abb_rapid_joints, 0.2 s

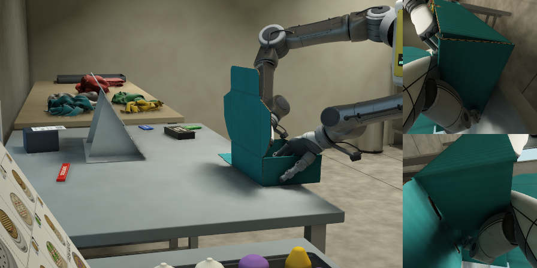R joints 70 51 -114 95 -53 -25 87, 637 -104 800, 72 1 -69, 8 99 9, 0, tips 19 49 130, 23 64 134, 6 62 133, -11 63 131. L joints 48 56 -69 98 -128 19 140, 624 133 806, 70 1 -71, -1 100 0, 12, tips 16 -37 133, 25 -64 134, 7 -67 134, -12 -66 130. Torso joints 721. Base. Camera 1225 1448 1182, -27 -95 -18, -96 27 0
T_ROB_R: MoveAbsJ [70.3,50.7,-114.3,95.1,-53.4,-25.3,87.3], vmax, fine, tool0;
T_ROB_R: g_MoveTo 0.0;
T_ROB_R: Set_thumb [18.7,49.4,129.9];
T_ROB_R: Set_index [23.3,63.9,133.8];
T_ROB_R: Set_middle [5.8,61.5,132.9];
T_ROB_R: Set_ring [-10.9,62.7,131.3];
T_ROB_L: MoveAbsJ [48.3,55.8,-69.3,98.1,-127.7,19.0,139.9], vmax, fine, tool0;
T_ROB_L: g_MoveTo 12.1;
T_ROB_L: Set_thumb [16.5,-37.3,132.8];
T_ROB_L: Set_index [24.5,-64.4,133.9];
T_ROB_L: Set_middle [6.7,-66.6,133.5];
T_ROB_L: Set_ring [-11.5,-66.5,129.9];
Set_torso [721.2];
Set_base [0.0,0.0,0.0];

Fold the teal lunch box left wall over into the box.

T_ROB_R: MoveAbsJ [69.2,50.0,-114.3,93.7,-54.5,-25.6,87.3], vmax, fine, tool0;
T_ROB_R: Set_thumb [18.8,63.6,122.8];
T_ROB_R: Set_index [22.4,51.6,129.5];
T_ROB_R: Set_middle [6.6,59.7,131.6];
T_ROB_R: Set_ring [-11.0,62.6,131.3];
T_ROB_L: MoveAbsJ [53.3,56.5,-76.1,96.0,-121.3,15.4,138.5], vmax, fine, tool0;
T_ROB_L: g_MoveTo 19.1;
T_ROB_L: Set_thumb [15.5,-33.3,133.8];
T_ROB_L: Set_index [24.5,-67.4,134.9];
T_ROB_L: Set_middle [6.7,-68.6,134.5];
T_ROB_L: Set_ring [-11.5,-70.3,130.9];
Set_torso [720.4];
